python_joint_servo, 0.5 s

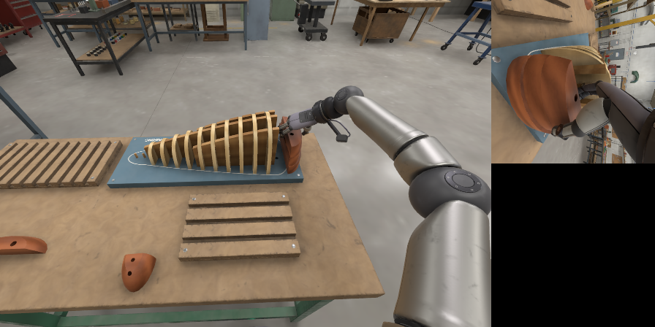R joints 103 40 74 55 -42 -59 -98, 662 -181 119, 49 1 -87, -2 100 0, 61, tips 13 2 105, 21 76 105, 5 76 105, -8 34 55. Torso joints 719. Base. Camera 132 -5 533, 69 -2 -72, -3 -100 0
arm.servo_j([1.796, 0.704, 1.293, 0.964, -0.726, -1.025, -1.716])
arm.gripper.move(0.061)
arm.move_thumb(0.013, 0.002, 0.105)
arm.move_index(0.021, 0.076, 0.105)
arm.move_middle(0.005, 0.076, 0.105)
arm.move_ring(-0.008, 0.034, 0.055)
torso.move(0.719)
base.move(0.000, 0.000, 0.000)

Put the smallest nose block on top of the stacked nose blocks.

arm.servo_j([1.930, 0.623, 1.326, 0.809, -0.731, -1.213, -1.654])
arm.move_index(0.020, 0.076, 0.105)
torso.move(0.718)
